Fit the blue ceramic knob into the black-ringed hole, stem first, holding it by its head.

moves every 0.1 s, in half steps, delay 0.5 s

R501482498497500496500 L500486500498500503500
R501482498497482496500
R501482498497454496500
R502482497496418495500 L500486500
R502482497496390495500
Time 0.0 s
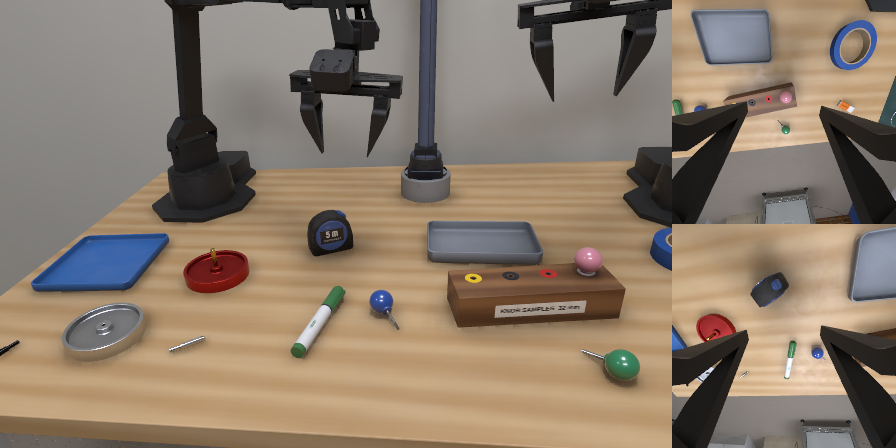C526 R501553417499600501598502482066 L570534395502600501598499481066

R502482497497370494500
R503482499498362495500
R503482499497360496500
R501484498497360496500
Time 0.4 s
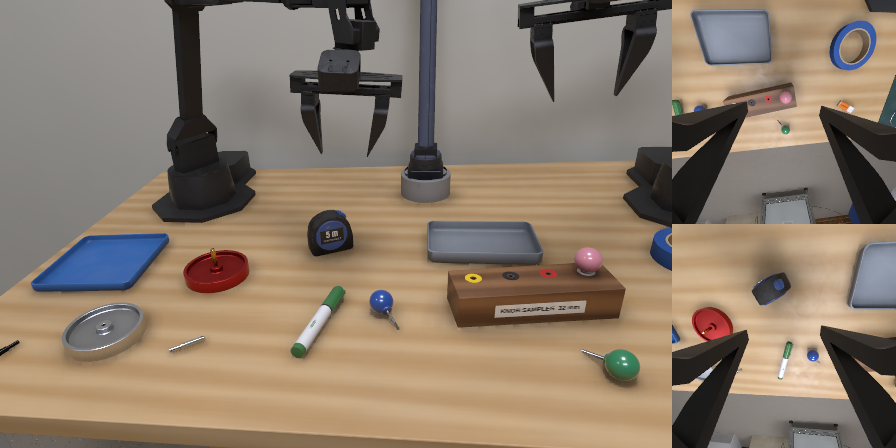C526 R501553417498600502600502497066 L570534395502600501598498481066

R501482498497366496500
R504482497497376496493
R502488492496402495500
R503494486493434496500
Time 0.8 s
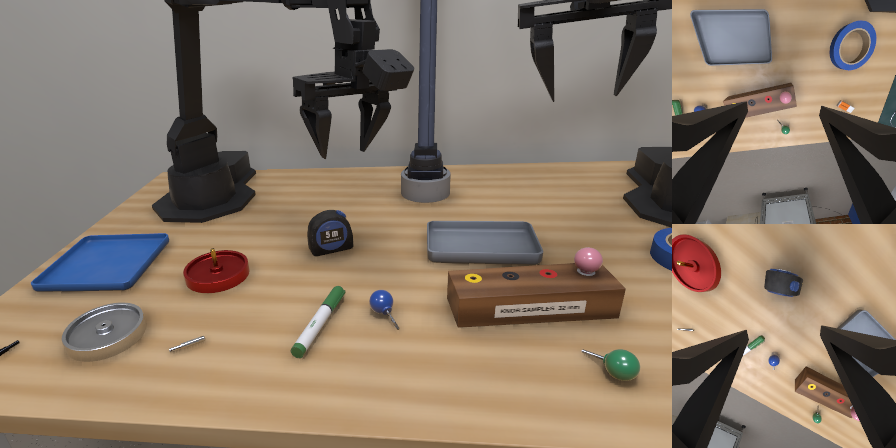C526 R501553417499600501576500565066 L570534395502600501598498481066

R504504472491454495500
R501514462487460495500
R501524453486460497500
R500528447483458497500
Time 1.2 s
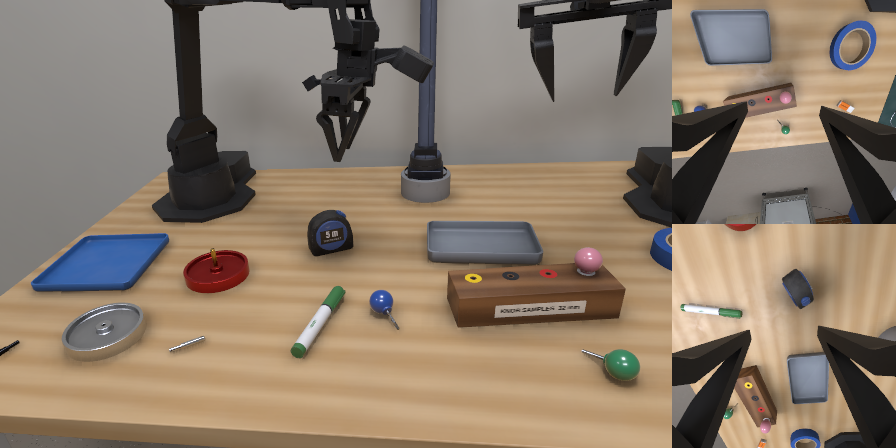C526 R501553417498600501511499599059 L570534395502600501598498481066

R502528448482458499500
R502526451482456499500
R504524452481456501500
R503524454481456501500
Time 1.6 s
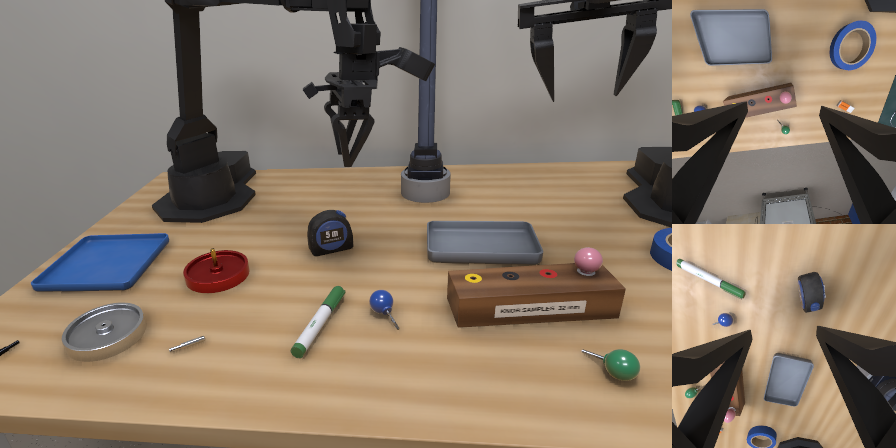C526 R502555413500600497481503598059 L570534395502600501598498481066

R504524456483456502500
R503524458483456502500
R503524458482456504500
R502522460482456504500
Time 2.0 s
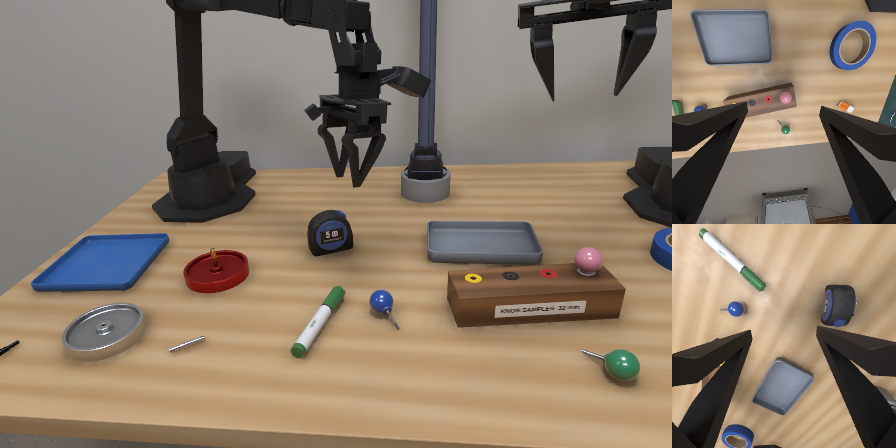C526 R502560407502599490460510591059 L570534395502600501598498481066

R504522461481456505500
R505522462481456505500
R504522464481456505500
R503520465483456506500
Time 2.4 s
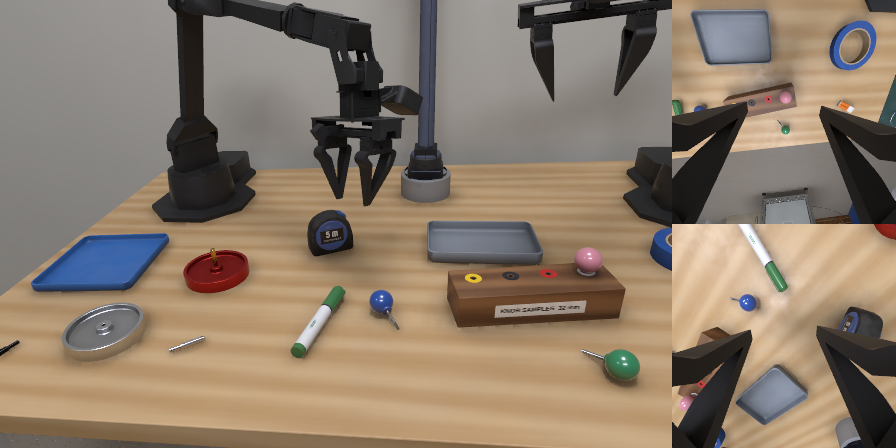C526 R503566400504598481436517575059 L570534395502600501598498481066

R501520466483458506500
R501520466482458508500
R503520467482456508500
R503518470482456508500
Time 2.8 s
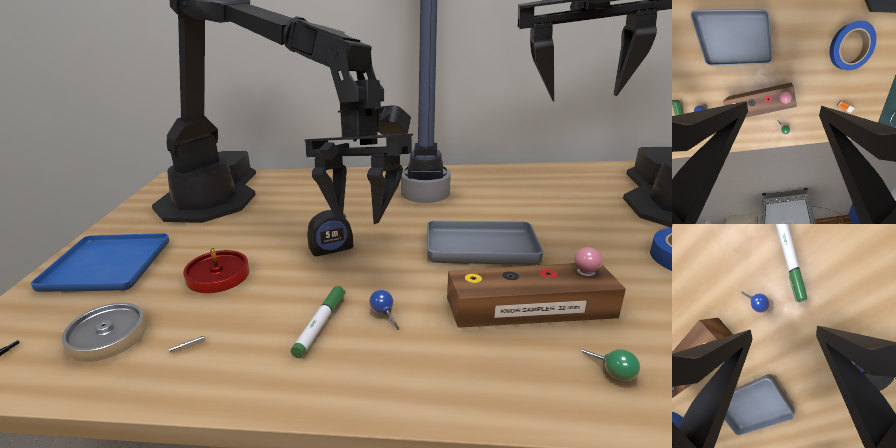C526 R504570394507596474418520554059 L570534395502600501598498481066

R504518472481456510500
R504518472481458510500
R504516472481458510500
R503516474481458510500
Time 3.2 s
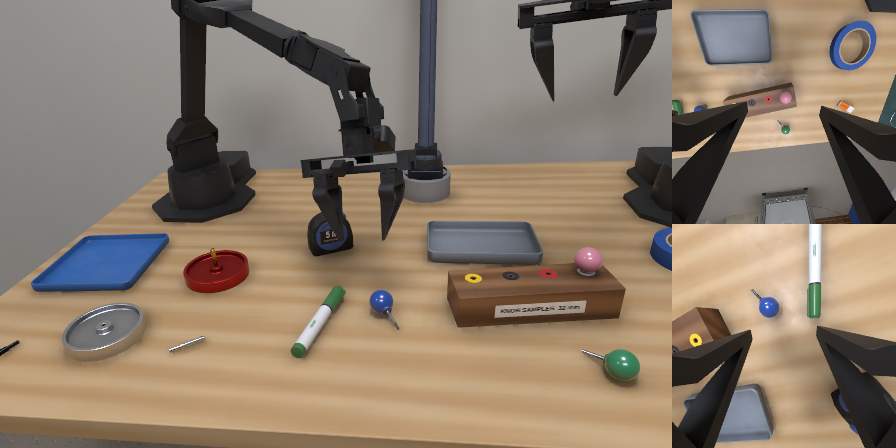C526 R505575391509594469408520534059 L570534395502600501598498481066

R503514474481458510500
R504514477481456510500
R505512480482460511500
R504510481483464509500
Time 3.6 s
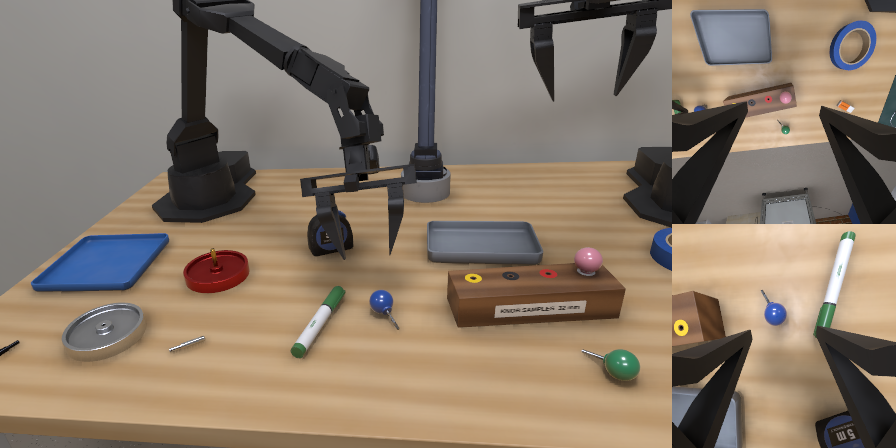C526 R506580387513592462401515505059 L570534395502600501598498481066

R503506483484470507500
R502504485487476507500
R500498488491484504500
R500494491
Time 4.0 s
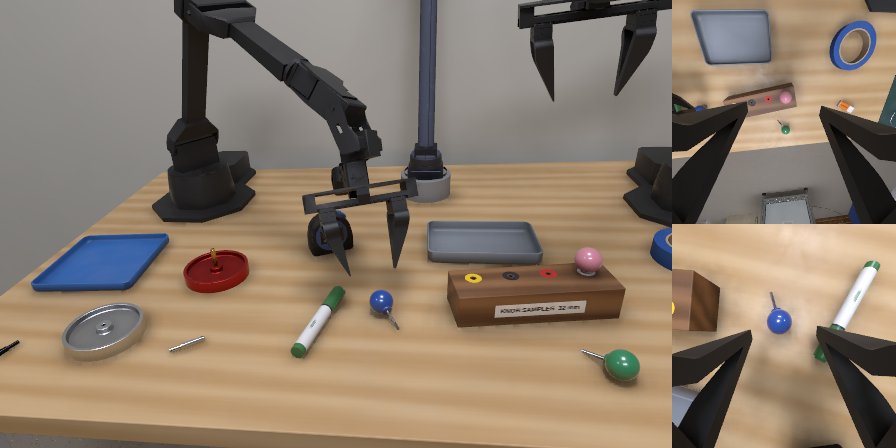C526 R507583384516589458402509482059 L570534395502600501598498481066

hold
hold
hold
hold
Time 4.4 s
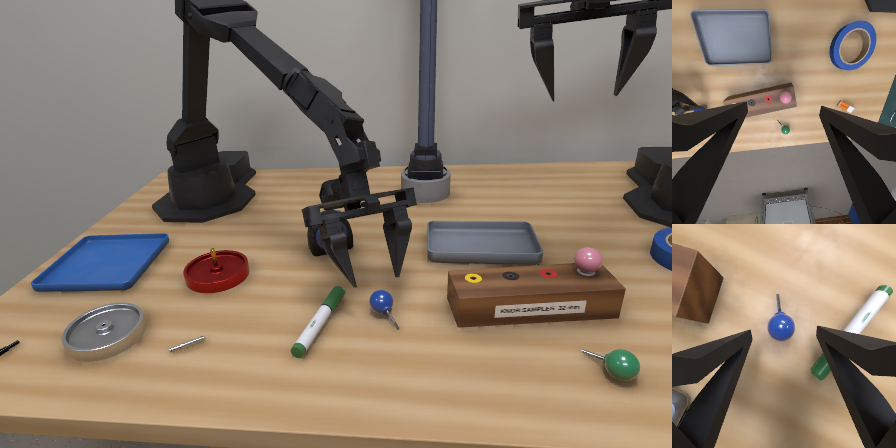C526 R508586382520587454407501463059 L570534395502600501598498481066

hold
R504500489497500498493
R509512484495500497489
R514518480
R518518476494500494500
R519510474
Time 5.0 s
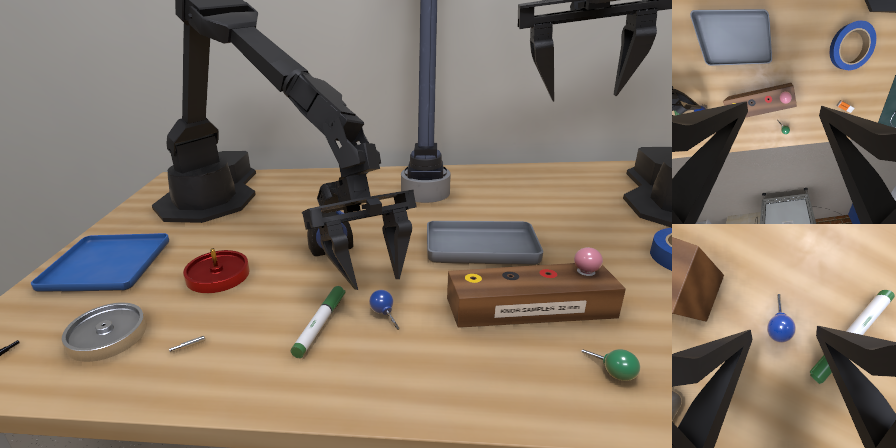C526 R508586382520587454408500461059 L570534395502600501598498481066

R517502473494500494460
R513492477496502495460
R509484480496502495461
hold
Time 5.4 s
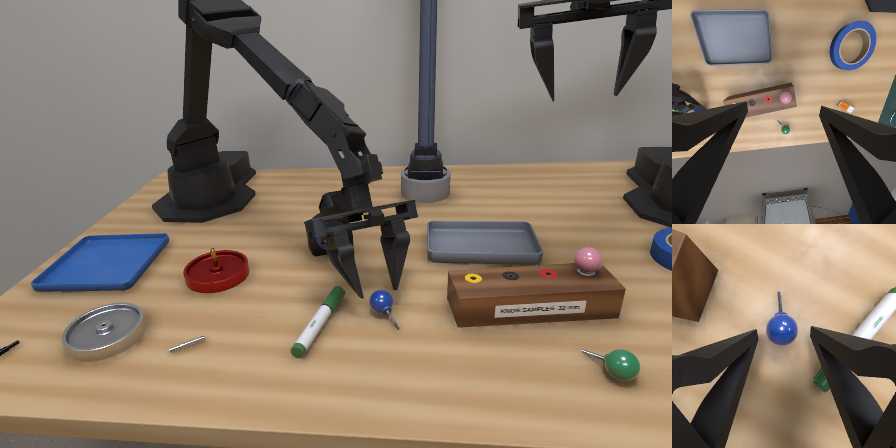C526 R508591381519587454408500461048 L570534395502600501598498481066

hold
hold
R508462486497504494500
R511446485499510490500
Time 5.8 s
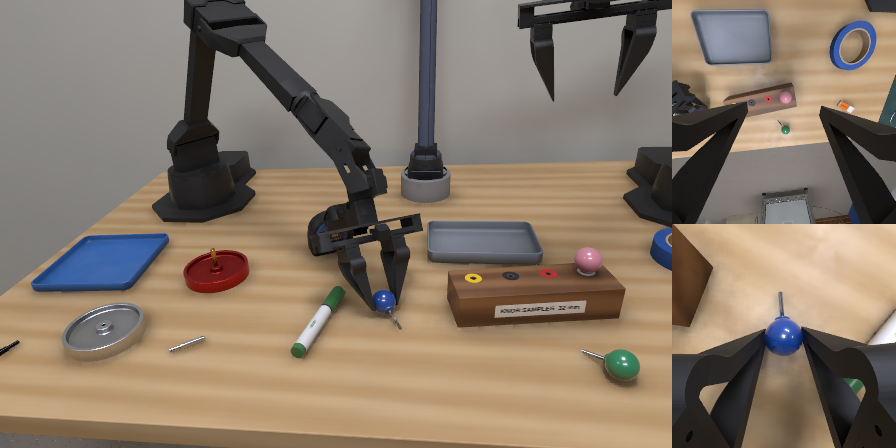C526 R510594380520586454408500460031 L570534395502600501598498481066

R513440485506520485500
R518436485512530479500
R519436486516536475500
R521438487520540472500
R523440488520542472500
R525442489520542472500
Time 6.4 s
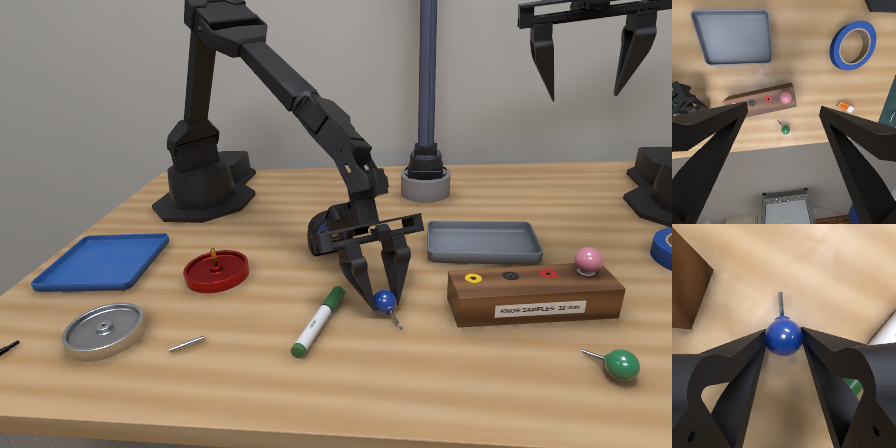C526 R510594379520587455408501461030 L570534395502600501598498481066

R528446491522542473500
R530448492522540473500
R531448490522540473500
R532450488521542475500
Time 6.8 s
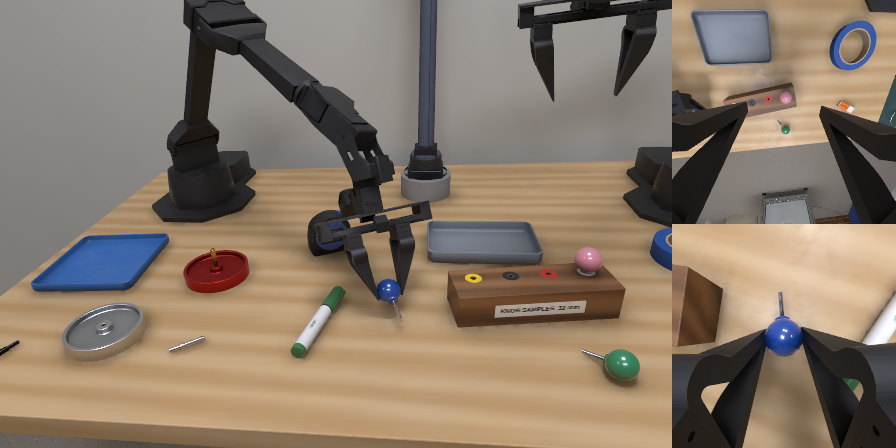C526 R512589379520589460403512478030 L570534395502600501598498481066

R533450486521542475500
R535450487521542475500
R536450488522540473500
R538450489522540473500
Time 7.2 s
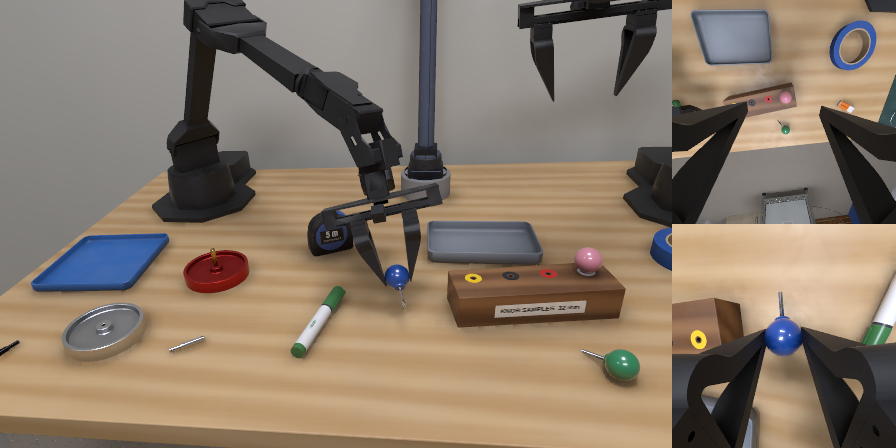C526 R516584380523592468403526503030 L570534395502600501598498481066

R537452491520540472500
R539454492520540472500
R541454493520540472500
R543452492522540473500
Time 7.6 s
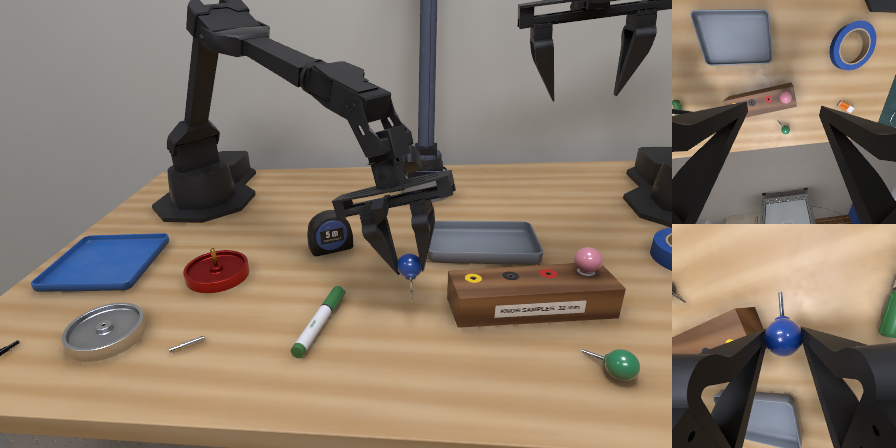C526 R520580380527593475411534529030 L570534395502600501598498481066

R543452492522540473500
R545454493521540475500
R544454495519538474500
R546456496520538472500
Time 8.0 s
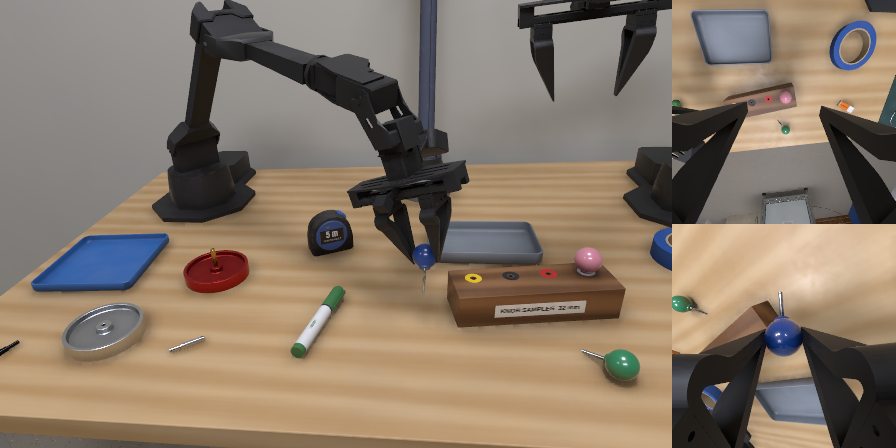C526 R525577380533592480422538550030 L570534395502600501598498481066

R547456499520538472500
R547458499520538472500
R546462500520538472500
R546464500520538472500
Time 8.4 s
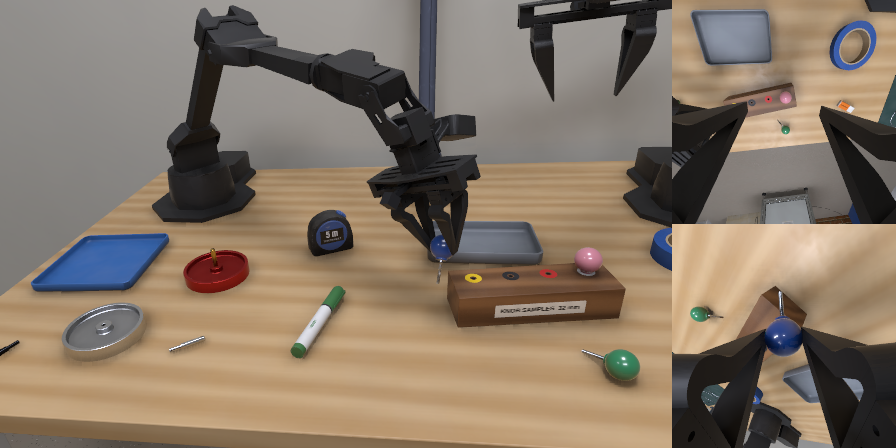C526 R531574380541590485443537573030 L570534395502600501598498481066

R545466502522538473500
R543466501522538473500
R541466500520538472500
R538462501520540472500
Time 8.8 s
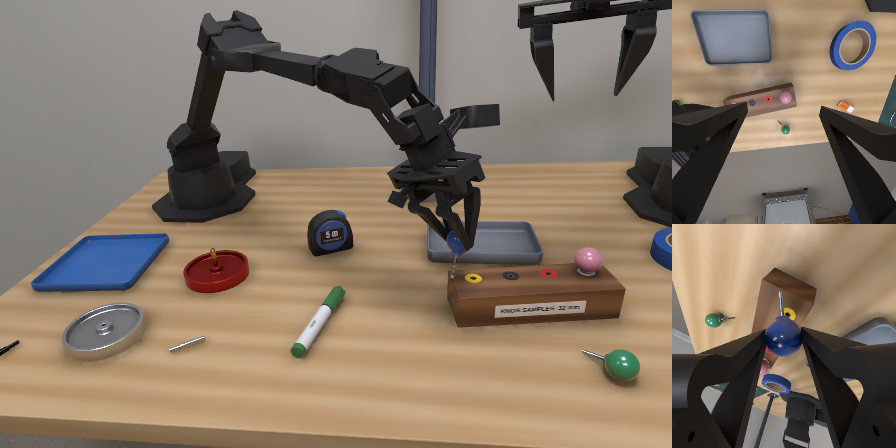C526 R537571380548587488466532588030 L570534395502600501598498481066

R534464501520540472500
R530466503520538472500
R526470503518534476500
R523472504514530478500
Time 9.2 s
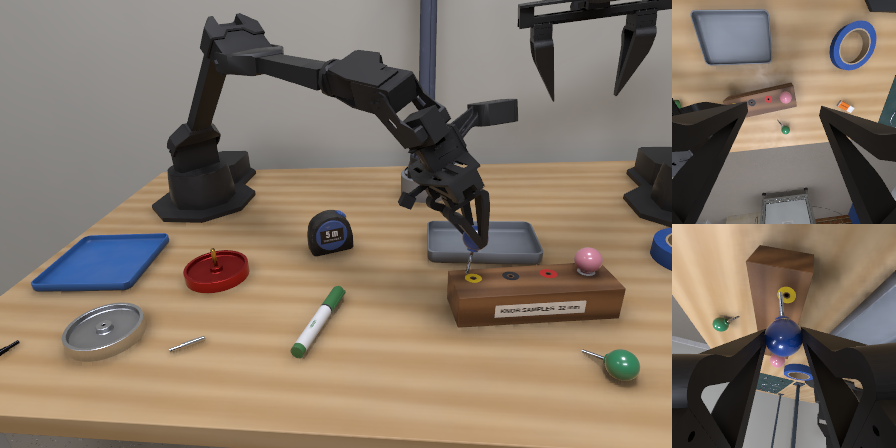C526 R541571380554583488486522597030 L570534395502600501598498481066

R521474503510522483500
R519476504505516487500
R516474504501508489500
hold
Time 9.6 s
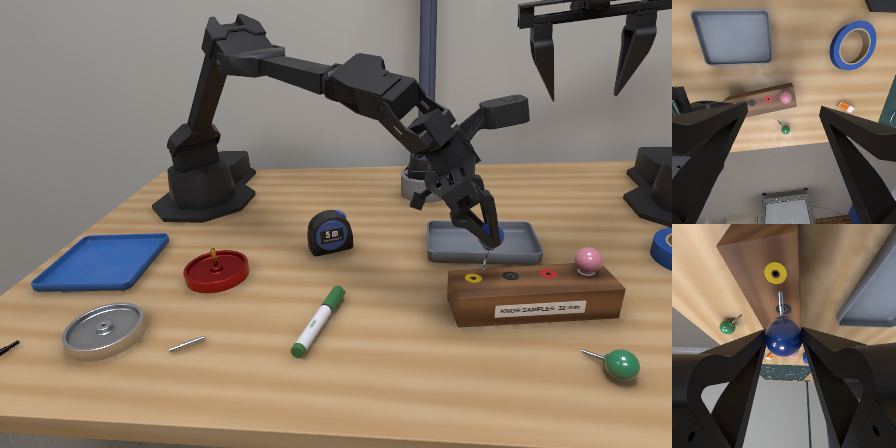C526 R546570380561578486511509599030 L570534395502600501598498481066

R510472503
hold
hold
hold
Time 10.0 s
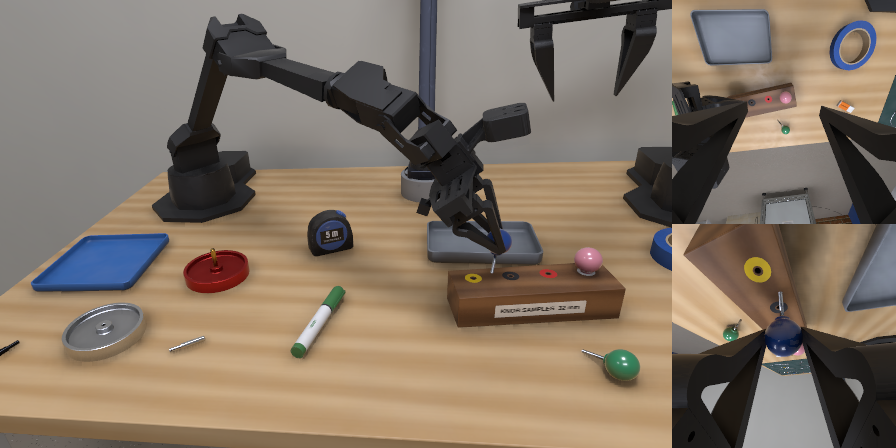C526 R548572380565574483528497596030 L570534395502600501598498481066

hold
R511458501495500493500
R514446499492500489500
R519440495492500486500
R524436490490500485500
R527436488490500485500
R528444486490500485500
R520464488492500486500
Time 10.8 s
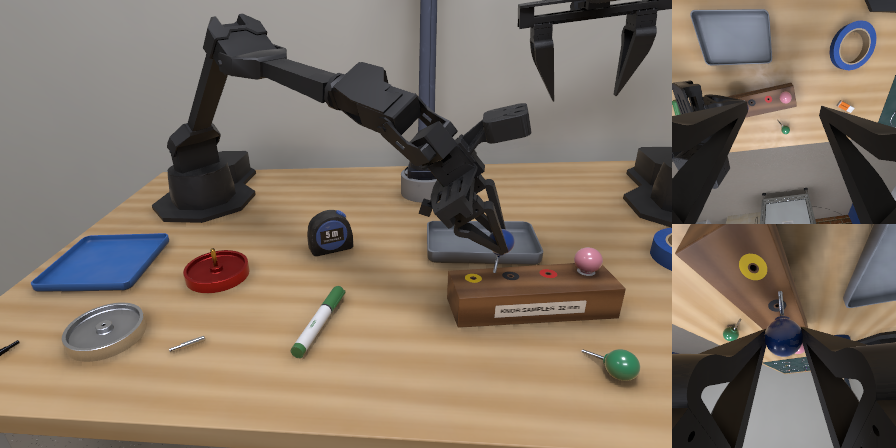C526 R549572380565574483529496596030 L570534395502600501598498481066

R512482491
R507484492
R503490495
R501490494
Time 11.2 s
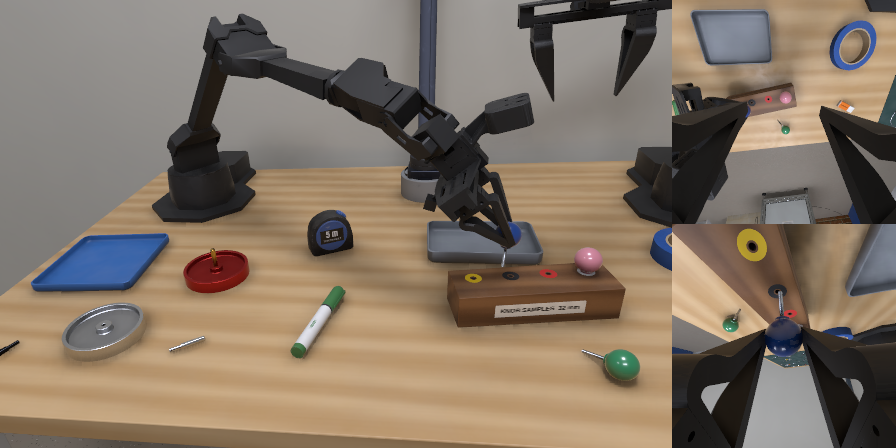C526 R551569378568571481530497595030 L570534395502600501598498481066

R499490493
hold
hold
hold
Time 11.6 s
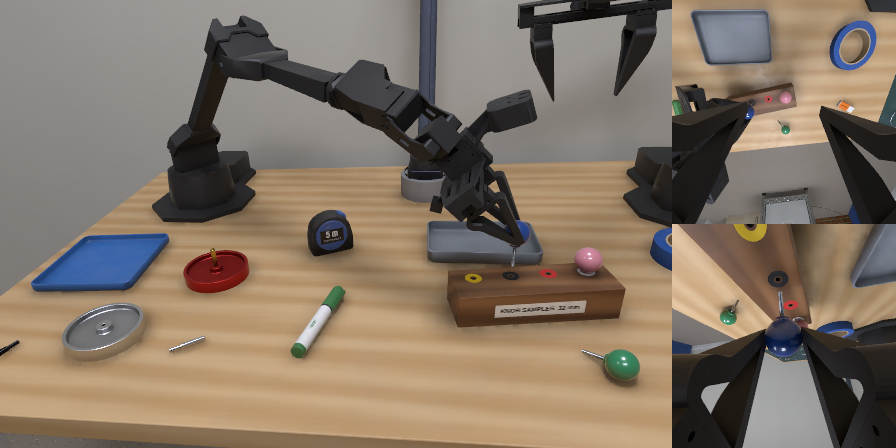C526 R553569378571568480529497596030 L570534395502600501598498481066

hold
R499480493497502496500
hold
hold
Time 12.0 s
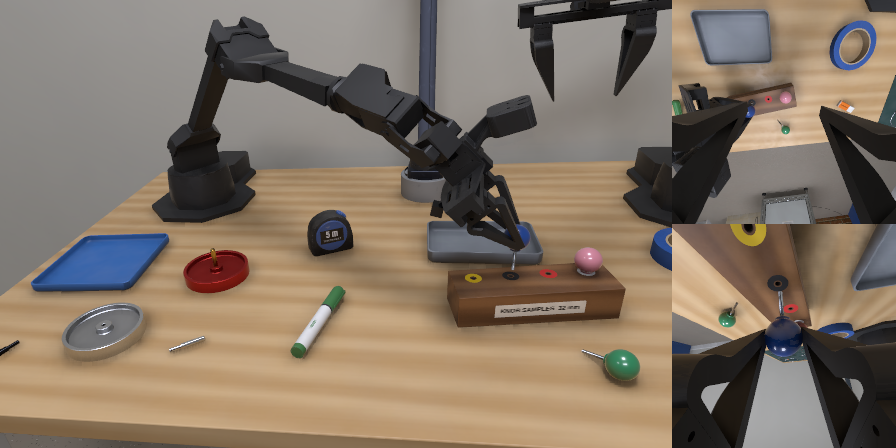C526 R553570378571568480529497596030 L570534395502600501598498481066

R498482492
R498486492497502498500
R498488492
R498490492
R499490493
R498492495
R498496495
R498498495
R498502495498502499500
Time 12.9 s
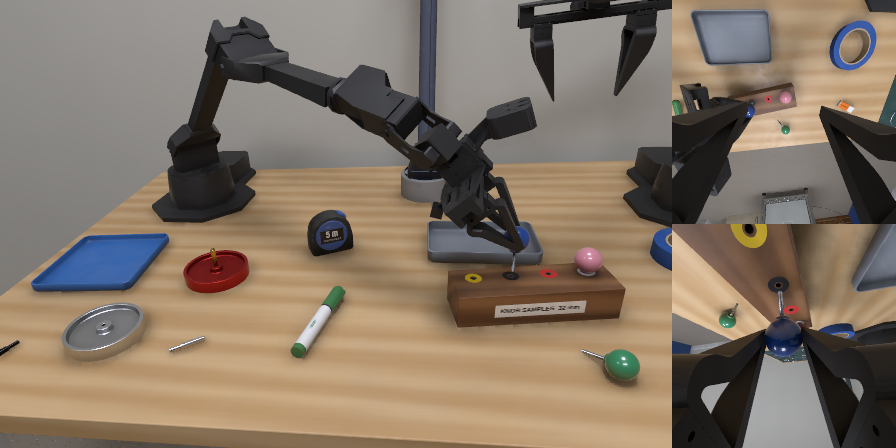C526 R553571377571568480529498596030 L570534395502600501598498481066

R500506496
R500500496
hold
hold
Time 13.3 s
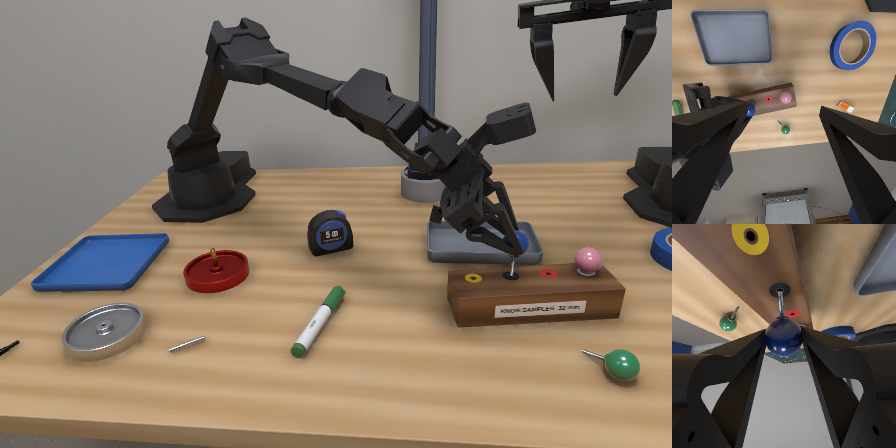C526 R552572377571568480529498596030 L570534395502600501598498481066

hold
R500494496
R500504496497500496500
R500510496
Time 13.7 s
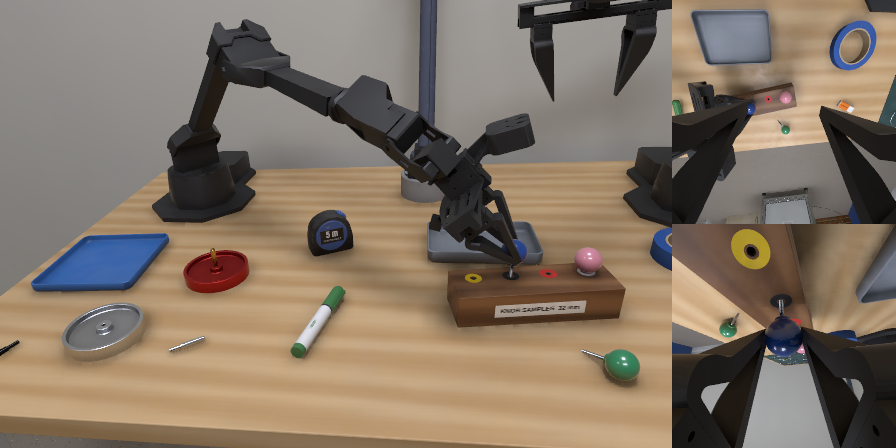C526 R552575377570569480530498595030 L570534395502600501598498481066

R498510495
R499508497499500497500
R498508499
R496510503501498498500
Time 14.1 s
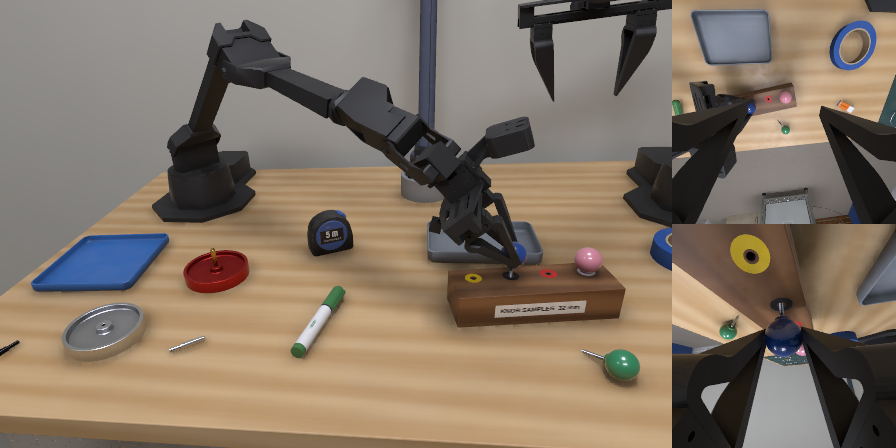C526 R552576377570569480530498595030 L570534395502600501598498481066

R496514503502498501500
R495514504
hold
hold
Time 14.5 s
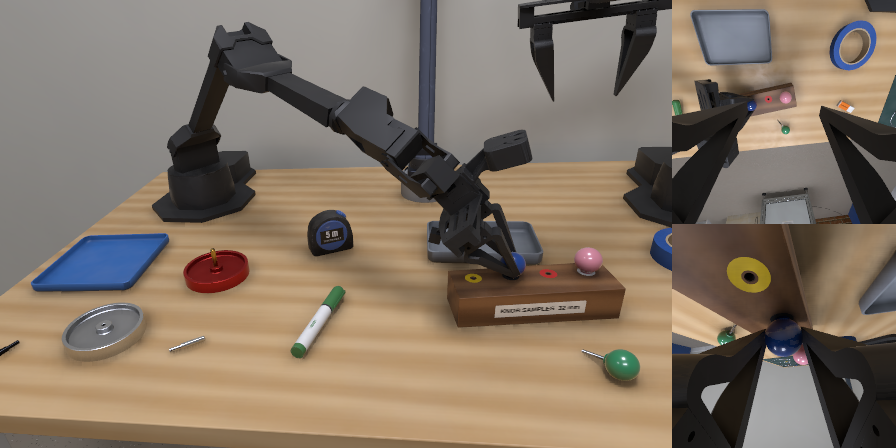C526 R552580377570568480530498595030 L570534395502600501598498481066

R503484499498500499500
R506460497495500493513
R507454495
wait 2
R507452495
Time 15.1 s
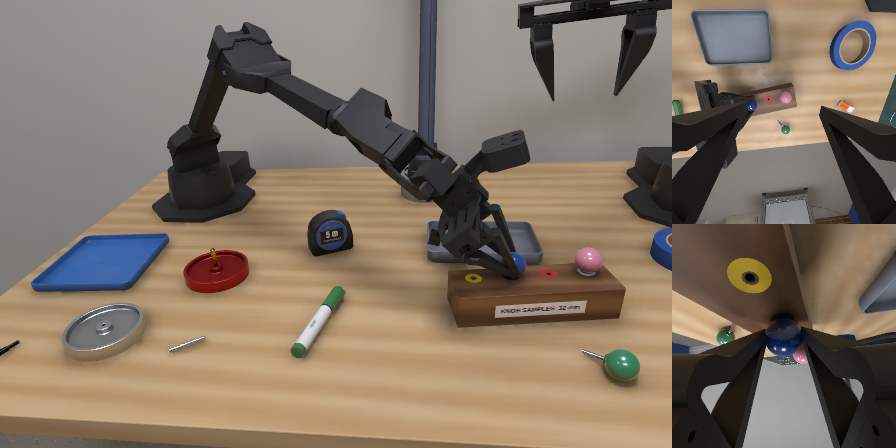C526 R552580377571567480529497596030 L570534395502600501598498481066

R503442495
R497426498492502493514
R487398499
R477370501493502492523
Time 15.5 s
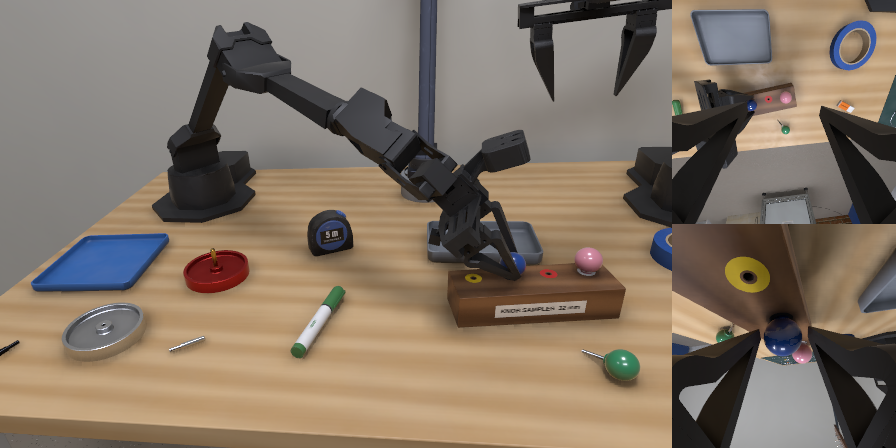C526 R552580377572567480529497596043 L570534395502600501598498481066

R471350502
R465344501
R465346501
R472350500
R479360500
R486368497
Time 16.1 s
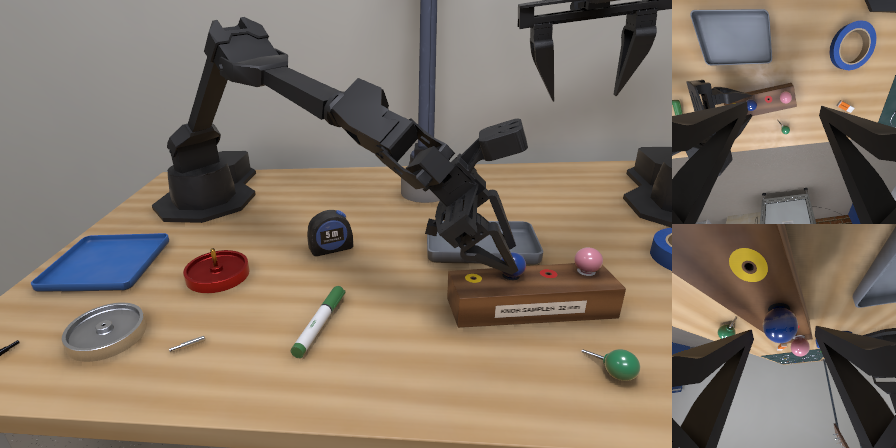C526 R551575378571567480529497596061 L570534395502600501598498481066

R489388496
hold
R494426494
hold
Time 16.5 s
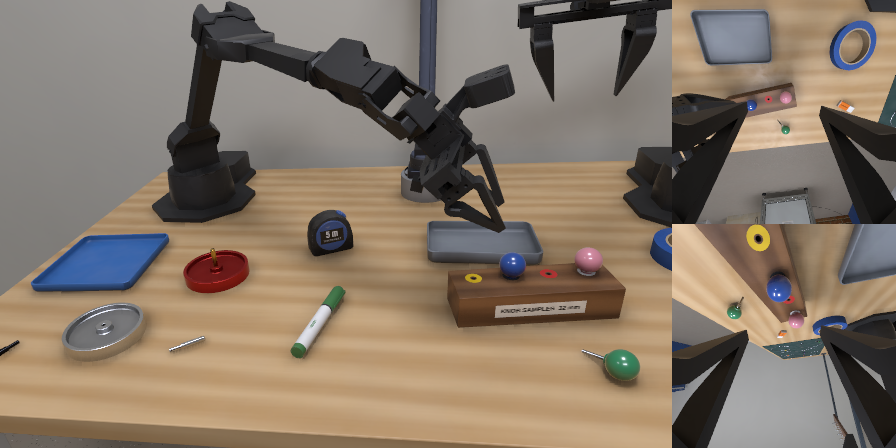C526 R546561379571567481529496595066 L570534395502600501598498481066

hold
hold
hold
hold
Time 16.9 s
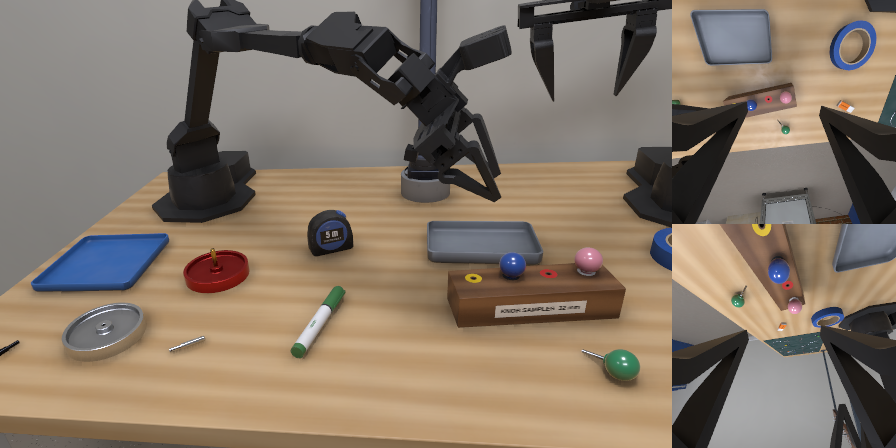C526 R545551379571568481529496596066 L570534395502600501598498481066

hold
hold
hold
hold
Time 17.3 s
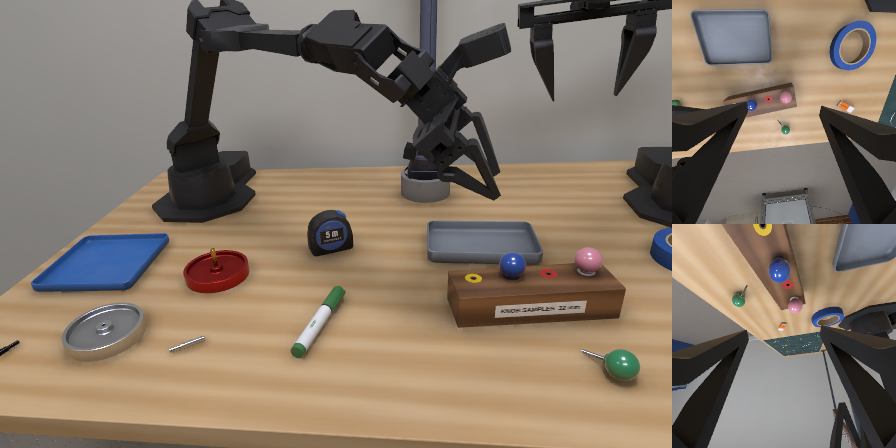C526 R544551379571568481529496596066 L570534395502600501598498481066

hold
hold
hold
hold
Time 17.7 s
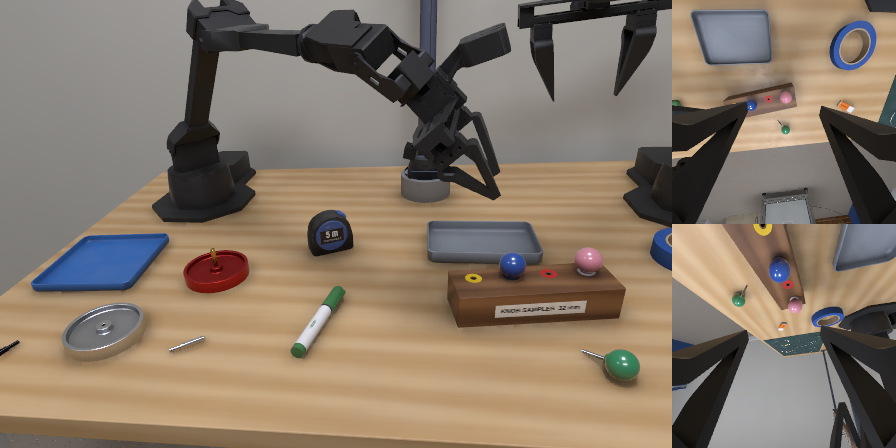C526 R544551379571568481529496596066 L570534395502600501598498481066

done
